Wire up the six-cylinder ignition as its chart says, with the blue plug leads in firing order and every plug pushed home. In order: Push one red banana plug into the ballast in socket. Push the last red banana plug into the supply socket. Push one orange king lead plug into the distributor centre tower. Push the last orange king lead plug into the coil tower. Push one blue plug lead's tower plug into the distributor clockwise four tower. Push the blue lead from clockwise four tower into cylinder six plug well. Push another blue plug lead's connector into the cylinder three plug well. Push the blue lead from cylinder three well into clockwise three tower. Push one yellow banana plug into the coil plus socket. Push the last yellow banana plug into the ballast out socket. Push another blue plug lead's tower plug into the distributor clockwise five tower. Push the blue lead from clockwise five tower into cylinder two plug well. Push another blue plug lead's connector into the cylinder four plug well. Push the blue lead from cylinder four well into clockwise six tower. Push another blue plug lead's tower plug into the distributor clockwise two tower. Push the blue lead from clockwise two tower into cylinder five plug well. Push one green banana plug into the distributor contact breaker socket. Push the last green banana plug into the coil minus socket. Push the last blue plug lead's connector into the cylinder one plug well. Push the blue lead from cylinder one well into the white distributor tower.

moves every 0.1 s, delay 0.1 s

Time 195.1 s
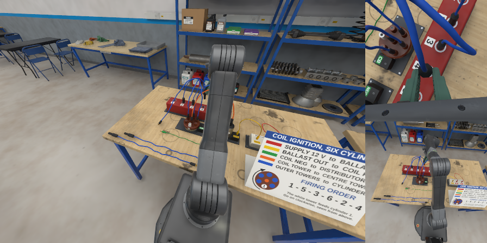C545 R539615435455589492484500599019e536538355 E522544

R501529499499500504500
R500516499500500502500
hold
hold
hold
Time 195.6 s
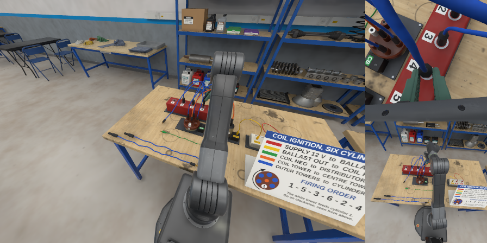C545 R539626435450586492484500599019e537541358 E522544

hold
hold
R499499498
hold
hold
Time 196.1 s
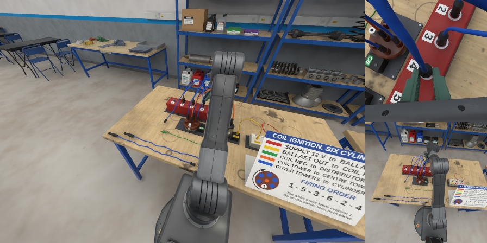C545 R539626435450586492484500599019e537541358 E522544

hold
R499504499
R499508500500500501500
R499510500
R500509499
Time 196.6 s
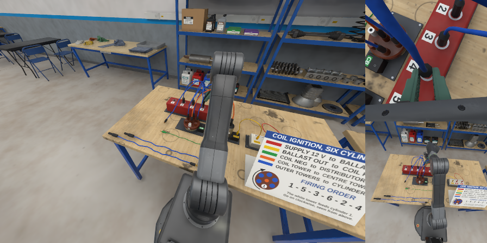C545 R539628435449586492484500599019e538542359 E522544

R500505498
hold
hold
hold
hold
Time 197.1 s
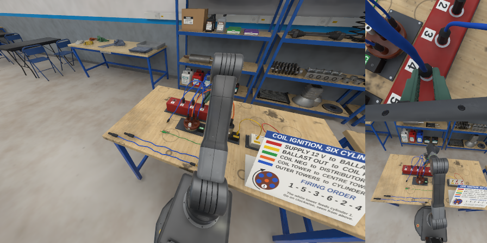C545 R539630435449586492484500599019e538543359 E522544

R500506499
R500512499
R500515500
R500516499
R500517499
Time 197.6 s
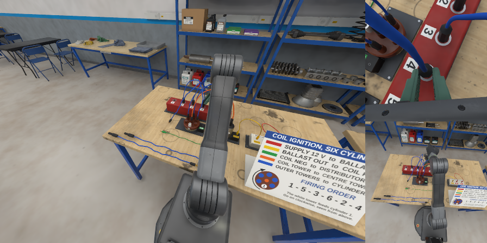C545 R539634435449586492484500599019e538544361 E522544

R499520499
R499515500
hold
hold
hold
